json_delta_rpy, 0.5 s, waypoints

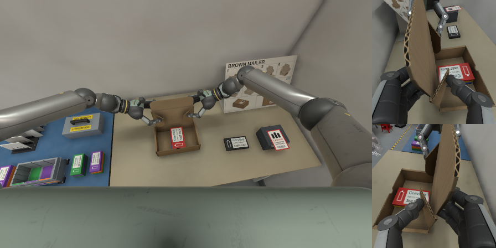R 561 -10 188, -14 81 -57, 94 28 17, 19, tips 0 -27 145, 23 16 147, 0 10 147, -23 10 147. L 533 135 192, 14 -81 -58, -98 -4 -17, 25, tips 0 30 145, 23 -21 147, 0 -12 147, -23 -13 146. Base. Head 0 60. Camera 122 1 813, 50 0 -87, 0 -100 0

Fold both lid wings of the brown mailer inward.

{"right": {"position": {"x": 2.5, "y": 1.5, "z": 0.0}, "rotation": {"roll": 0.1, "pitch": -0.1, "yaw": -0.1}, "grip": 0.00, "thumb": {"thumb_x": 0.0, "thumb_y": 14.2, "thumb_z": -4.0}, "index": {"index_x": 0.0, "index_y": -8.4, "index_z": -2.2}, "middle": {"middle_x": 0.0, "middle_y": -7.8, "middle_z": -2.7}, "ring": {"ring_x": 0.0, "ring_y": -7.4, "ring_z": -3.1}}, "left": {"position": {"x": 2.3, "y": -1.0, "z": -0.4}, "rotation": {"roll": 0.0, "pitch": 0.0, "yaw": 0.1}, "grip": 0.21, "thumb": {"thumb_x": 0.0, "thumb_y": -0.4, "thumb_z": 0.1}, "index": {"index_x": 0.0, "index_y": -0.1, "index_z": 0.0}, "middle": {"middle_x": 0.0, "middle_y": -2.2, "middle_z": -0.2}, "ring": {"ring_x": 0.0, "ring_y": 8.9, "ring_z": 0.1}}, "base": {"forward": 0.3, "left": -0.1, "turn_left": 0.0}}
